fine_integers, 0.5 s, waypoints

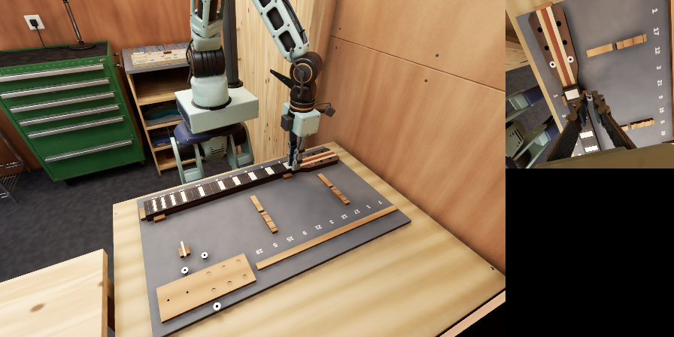R 400 127 87, 0 -1 -100, 100 -6 0, 13. Base. Camera 879 -261 561, -69 35 -64, 46 89 -1
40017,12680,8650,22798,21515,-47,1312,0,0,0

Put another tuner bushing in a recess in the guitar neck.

38676,23740,7736,22802,21557,19,22,6,-9,0
